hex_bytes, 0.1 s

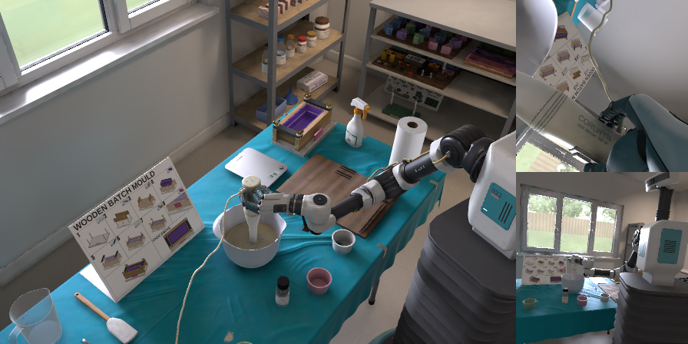R -20 1139 1168, -64 0 77, -77 0 -64, 47, tips 15 14 124, 23 75 125, 6 76 125, -10 43 56, -22 42 51. Base. Camera 1434, 0 67 74, 100 0 0

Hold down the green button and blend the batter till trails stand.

800800800800800800ABF800800800800800800800800800800800800800800800800800800
